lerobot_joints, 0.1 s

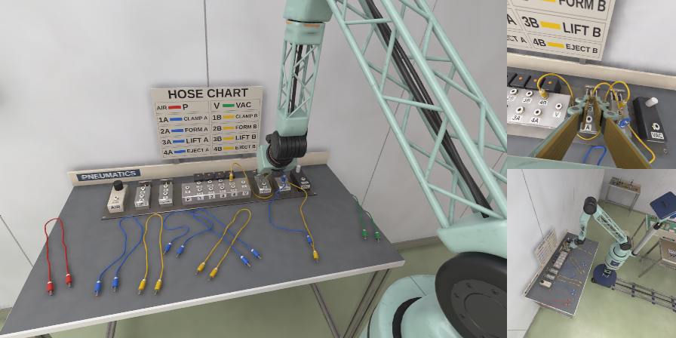R joints 78 47 133 14 -41 0, 139 -758 90, -2 -66 -75, -100 2 0, 12. Torso joints 238. Base. Camera 434 107 721, -23 -80 -56, -97 25 5
{"j1.pos": 77.9, "j2.pos": 47.0, "j3.pos": 133.3, "j4.pos": 13.6, "j5.pos": -41.4, "j6.pos": -0.3, "grip.pos": 7, "t1.pos": 237.6, "forward.pos": 0.0, "left.pos": 0.0, "turn_left.pos": 0.0}

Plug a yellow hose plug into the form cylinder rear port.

{"j1.pos": 77.9, "j2.pos": 47.7, "j3.pos": 133.1, "j4.pos": 13.4, "j5.pos": -41.6, "j6.pos": -0.1, "grip.pos": 0, "t1.pos": 237.5, "forward.pos": 0.0, "left.pos": 0.0, "turn_left.pos": 0.0}
